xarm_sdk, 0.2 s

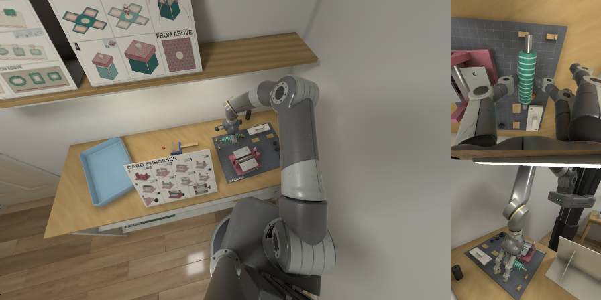R 568 351 98, 1 1 -100, 78 63 1, 22, tips 0 -23 175, 30 94 176, 0 22 178, -30 95 176. Base. Head 20 61. Camera 2 180 978, 46 17 -87, 35 -94 0
arm.set_servo_cartesian([568.1, 350.9, 97.8, 179.4, -0.2, 129.1])
arm.set_gripper_position(124)
arm.move_thumb(0.0, -23.3, 175.0)
arm.move_index(30.3, 94.3, 176.2)
arm.move_middle(0.0, 22.2, 177.8)
arm.move_ring(-30.3, 95.0, 176.3)
base.move(0.0, 0.0, 0.0)
head.move(20.2, 60.6)

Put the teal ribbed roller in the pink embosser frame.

arm.set_servo_cartesian([538.9, 311.5, 126.6, 179.8, -0.3, 130.6])
arm.set_gripper_position(41)
arm.move_thumb(0.0, 6.7, 161.0)
arm.move_index(30.3, 94.1, 176.2)
arm.move_middle(0.0, -23.7, 150.9)
arm.move_ring(-30.3, 95.7, 175.8)
